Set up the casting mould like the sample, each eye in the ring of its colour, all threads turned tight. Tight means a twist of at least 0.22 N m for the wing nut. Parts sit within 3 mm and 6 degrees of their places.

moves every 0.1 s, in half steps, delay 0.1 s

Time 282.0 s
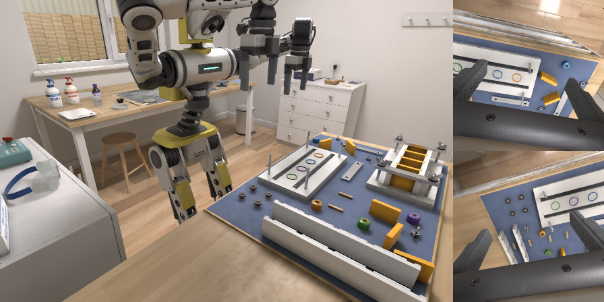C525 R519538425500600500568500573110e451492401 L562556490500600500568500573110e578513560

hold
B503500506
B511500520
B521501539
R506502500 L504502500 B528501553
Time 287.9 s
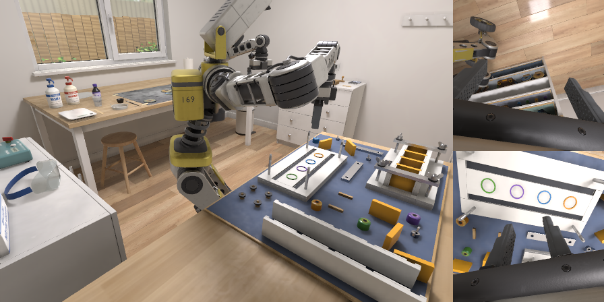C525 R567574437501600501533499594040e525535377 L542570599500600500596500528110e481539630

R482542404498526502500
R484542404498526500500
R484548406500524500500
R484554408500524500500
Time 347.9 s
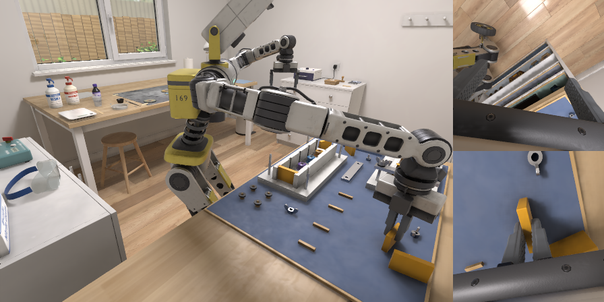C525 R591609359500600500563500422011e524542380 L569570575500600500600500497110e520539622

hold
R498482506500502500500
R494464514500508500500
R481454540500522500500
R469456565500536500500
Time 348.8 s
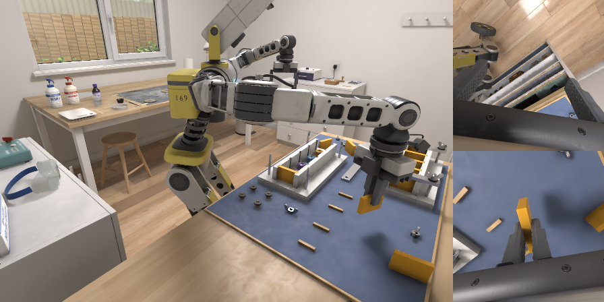C525 R583595377500600500532499405011e510535374 L569570575500600500600500497110e520539622

R450448609502560502500
R450452607502558502500e486476500
R452464603500556502500
R454480599500554502500
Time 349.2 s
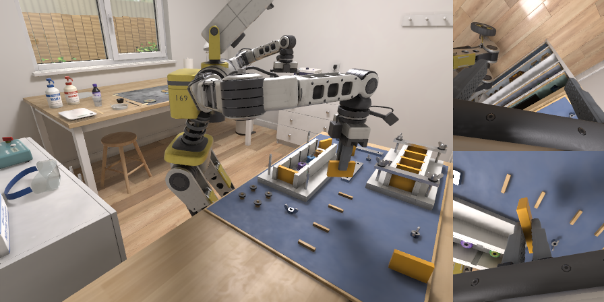C525 R572584399501600500490500400011e505532372 L569570575500600500600500497110e520539622

R452506601502556502500
R452524605502558500500
R456528595502552500500
R465526575502542500500e526486515
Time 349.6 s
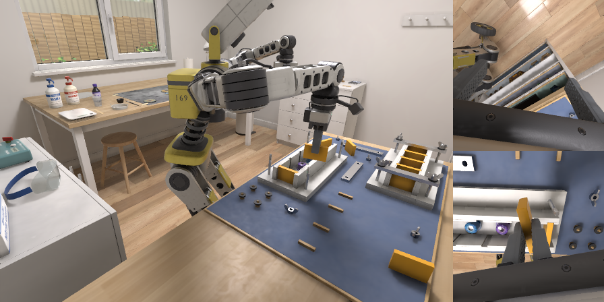C525 R560585423500600499447500415011e508529374 L569570575500600500600500497110e520539622

R479528548502526502500
R490528524502512502500
R496518508
R500506502500502500500
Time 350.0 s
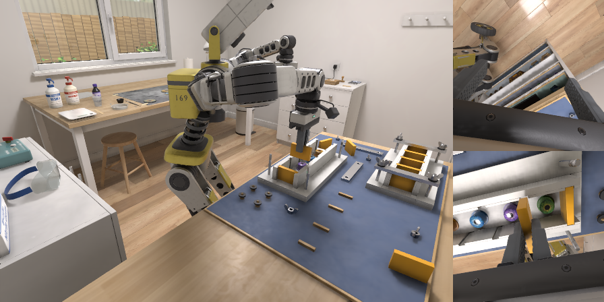C525 R556590432500600500434500425011e511528376 L569570575500600500600500497110e520539622

hold
hold
R500504500
R500510500
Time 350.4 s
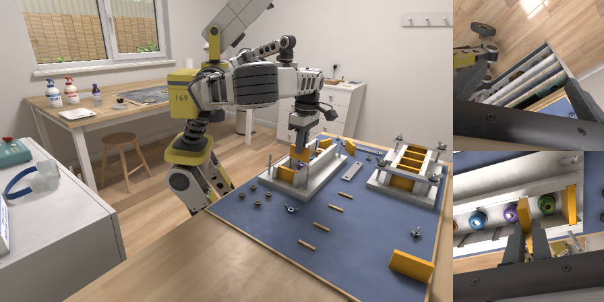C525 R556591432500600500434500425011e511528376 L569570575500600500600500497110e520539622

R500516500
R500520500
R500532500
R500544500
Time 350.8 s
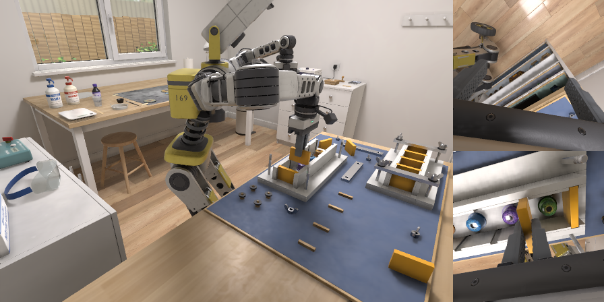C525 R556594432499600500434500425011e512529376 L569570575500600500600500497110e520539622

R500544500
R500536500
R500520500
R500508500
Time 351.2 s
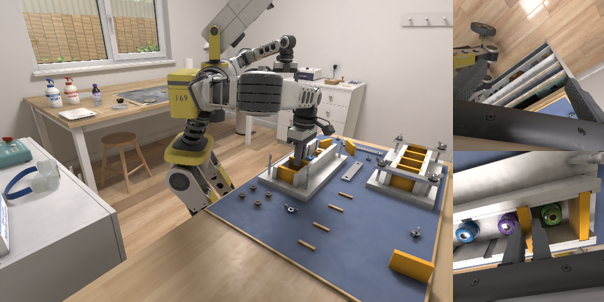C525 R556603432499600500434500425011e513532376 L569570575500600500600500497110e520539622

hold
hold
R500500500500500500511
hold
